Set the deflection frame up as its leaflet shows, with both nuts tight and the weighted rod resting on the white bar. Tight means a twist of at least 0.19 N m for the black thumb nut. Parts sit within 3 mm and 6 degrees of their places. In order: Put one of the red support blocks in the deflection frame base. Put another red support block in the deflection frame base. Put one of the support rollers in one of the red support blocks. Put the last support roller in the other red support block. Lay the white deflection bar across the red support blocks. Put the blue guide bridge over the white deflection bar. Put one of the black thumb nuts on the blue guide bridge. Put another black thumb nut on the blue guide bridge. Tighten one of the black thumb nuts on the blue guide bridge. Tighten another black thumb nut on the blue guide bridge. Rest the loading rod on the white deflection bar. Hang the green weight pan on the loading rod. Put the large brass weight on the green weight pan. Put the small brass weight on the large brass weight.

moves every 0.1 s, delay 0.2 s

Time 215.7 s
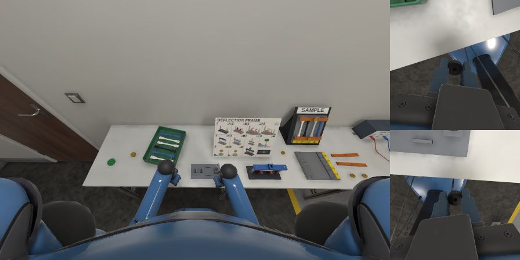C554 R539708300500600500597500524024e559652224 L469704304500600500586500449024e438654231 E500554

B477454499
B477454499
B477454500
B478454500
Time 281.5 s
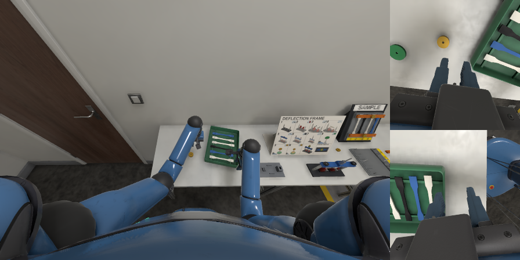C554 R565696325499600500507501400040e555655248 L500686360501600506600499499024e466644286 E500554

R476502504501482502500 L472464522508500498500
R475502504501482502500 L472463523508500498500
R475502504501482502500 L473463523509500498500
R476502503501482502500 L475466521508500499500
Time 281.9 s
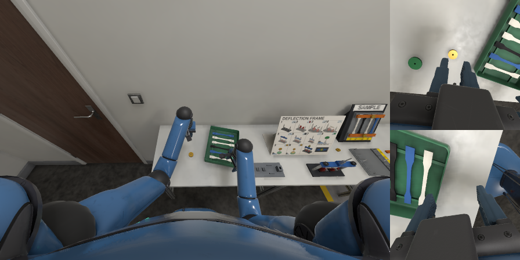C554 R554696327496600501534502406072e555655249 L489670370505598518600495498024e462643289 E500554

R476501503502482502500 L479470517507500499500
R476501504502482502500 L484477513506500499500
R476502504502482502500 L489484509504500500500
R475502504502482502500 L494491505
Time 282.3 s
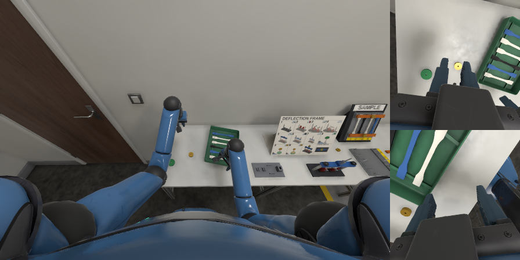C554 R543697329493600502559505419072e554655250 L479657378507596529600493498024e458641293 E500554

R475502503502481502500
R476502503502481502500
R476502503502482502500
R476501504503482502500
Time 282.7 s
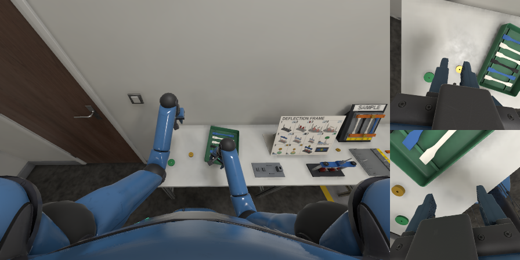C554 R531699331490599503582510443072e553655252 L477655379507595530600494498024e458640294 E500554

R475501504503482502500
R475502503503482501500
R476502504503482501500
R476502504503482502500
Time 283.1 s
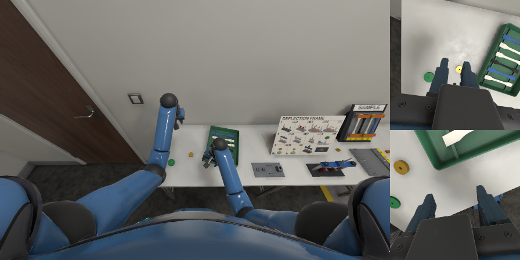C554 R521699332487599504593513465072e552655255 L477655379507595530600494498024e458640295 E500554

R476501504503482502500
R476501503503482501500
R476501503504482501500
R476502503504482502500
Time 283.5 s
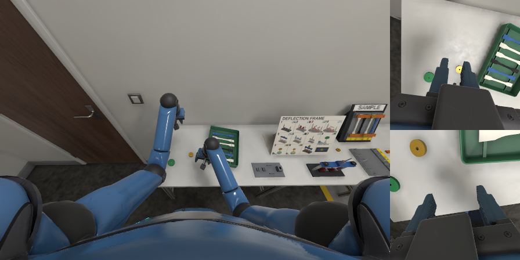C554 R510700334485599504599516493072e549654259 L477655379507595530600494498024e458640294 E500554

R475502504503482502500
R475502504504482501500
R476502503504482501500
R476501504504482501500
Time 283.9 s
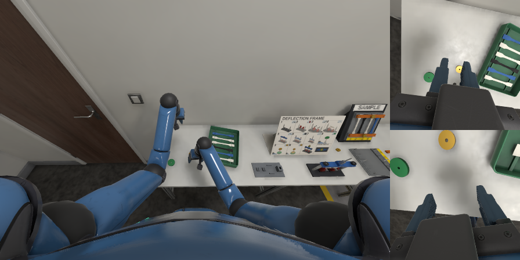C554 R499701336481598505596517522072e546653262 L477655379507595530600494498024e458640294 E500554

R476501504504482501500
R475501503505483501500
R475502503505483502500
R476502504505482502500
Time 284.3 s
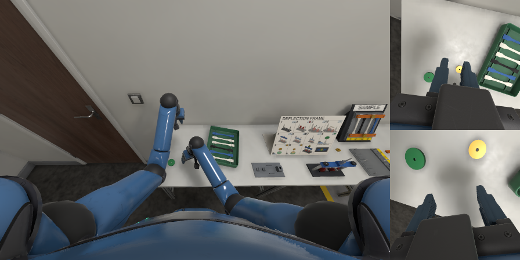C554 R488702338479598506586516549072e542652266 L477655379507595530600494498024e458640294 E500554

R476501503505482501500
R476501503505482501500
R476502504505483501500
R476502504505483501500
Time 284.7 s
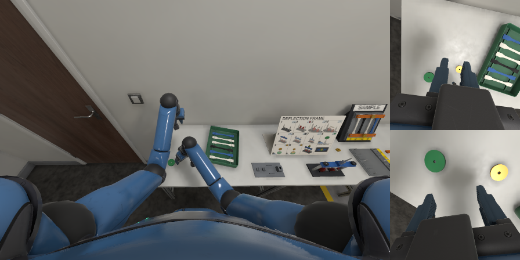C554 R476703340475597507566512574072e537650270 L477655379507595530600494498024e458640294 E500554

R475503503505482501500
R476504504506482500500
R476507503506483500500
R478511503505485501500
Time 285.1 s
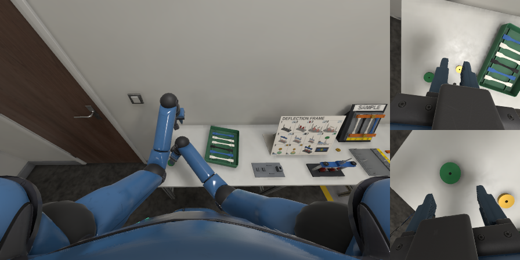C554 R466705341473596507546506589072e532647274 L477655379507595530600494498024e458640294 E500554

R481514503505486501500
R488517502503491501500
R494518501501496501500
R498511500
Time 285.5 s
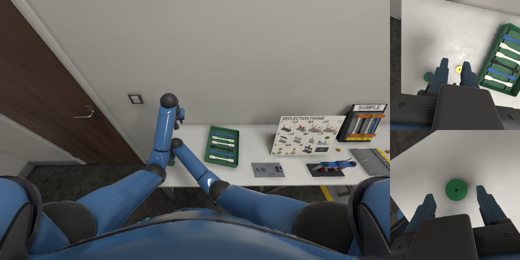C554 R458711343470595508527501596072e527644278 L478655379507595530600494498024e458640294 E500554

R500503499501500500500
hold
hold
R501506500
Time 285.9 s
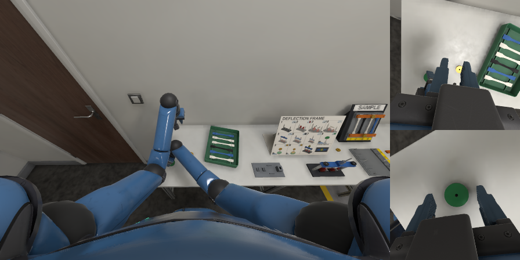C554 R458714342470595508526500597072e526644278 L477655379507595530600494498024e458640294 E500554

R502513500
R501516500
R500516500
R500513499
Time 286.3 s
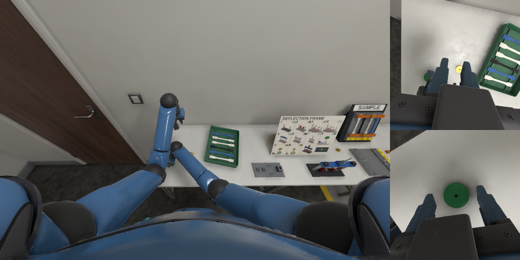C554 R458720342470595508526500596072e526644279 L477655379507595530600494498024e458640294 E500554

R501509499
R500504500
R500501500
hold
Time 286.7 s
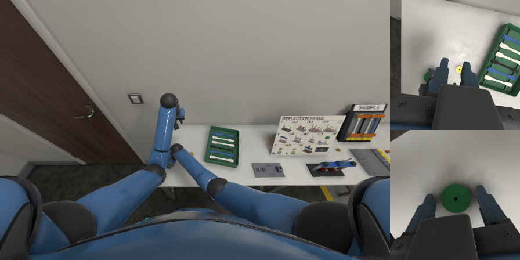C554 R458724342470595508526500596072e525643280 L477655379507595530600494498024e458640294 E500554

R500500500500500500460
R500500500500500500460
R500499500500500500460
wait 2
R500500499500500500460
